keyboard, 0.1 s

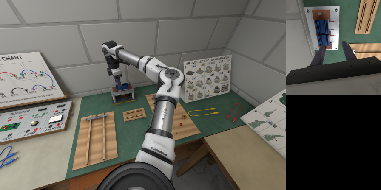R -165 423 560, 1 100 1, 46 0 -89, 50. Base. Camera 588, 0 69 72, 100 0 0

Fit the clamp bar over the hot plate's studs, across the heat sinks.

> a11 f4 s14 q6
